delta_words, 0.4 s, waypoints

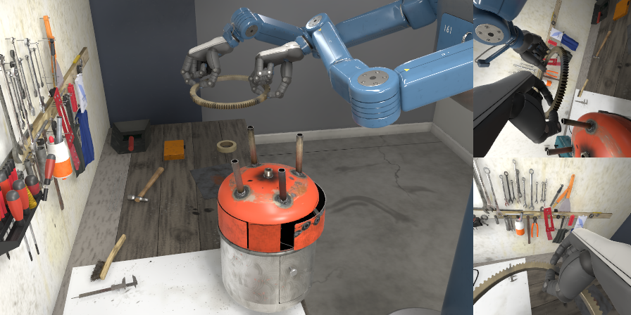R -153 551 1542, -23 90 -37, -90 -4 44, 5, tips 25 45 155, 26 80 157, 9 64 89, -15 61 79, -31 59 73. L 73 546 1426, -32 85 -42, 89 13 -43, 3, tips 25 -49 154, 28 -83 157, 9 -64 89, -14 -61 79, -31 -59 72. Camera 1218, -1 47 88, 100 3 0

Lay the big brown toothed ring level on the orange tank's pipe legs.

R right 62 near 160 tipaway 3 ccw 8 tipright 1 close 5t502520491i504482489m500499501r500501500l501500500 L right 75 down 3 near 131 tipaway 2 ccw 7 tipright 1 close 3t502482491i500517489m500500500r500500500l501501501
